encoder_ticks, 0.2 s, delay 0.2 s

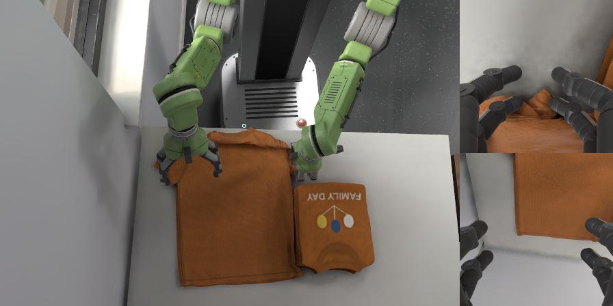R joints 17 -14 45 97 135 136 17, 499 -299 250, 37 0 -93, -13 99 -5, 99, tips 18 -57 147, 18 58 147, -18 58 147, -18 -58 147. L joints -28 2 22 67 144 111 -3, 448 5 23, 0 0 -100, 100 9 0, 29, tips 18 23 146, 18 -23 147, -18 -23 146, -18 23 147. Torso joints 807. Base. Camera 705 -216 1203, -25 1 -97, 5 100 0
2244,1887,2563,3151,3590,3597,2238,99,18,-57,147,18,58,147,-18,58,147,-18,-58,147,1733,2072,2294,2814,3688,3306,2014,29,18,23,146,18,-23,147,-18,-23,146,-18,23,147,807,0,0,2048

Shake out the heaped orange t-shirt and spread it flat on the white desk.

2244,1887,2563,3151,3589,3597,2238,99,18,-58,147,18,58,147,-18,58,146,-18,-58,147,1733,2078,2281,2805,3699,3283,2024,29,18,23,146,18,-23,147,-18,-23,146,-18,23,147,807,0,0,2048
